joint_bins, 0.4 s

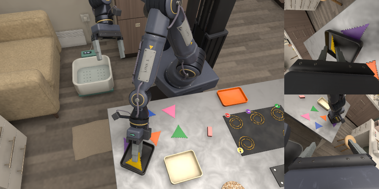R joints 1 25 46 103 3 35 92, 390 119 204, 9 77 -63, 81 31 50, 110. L joints -39 35 -77 119 -62 10 173, 418 482 40, 30 62 -73, -54 -52 -66, 28. Torso joints 429. Camera 481 707 785, -20 -53 -83, -94 35 0

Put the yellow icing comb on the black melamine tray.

128 128 128 128 128 128 128 255 115 135 114 138 147 120 115 64 128
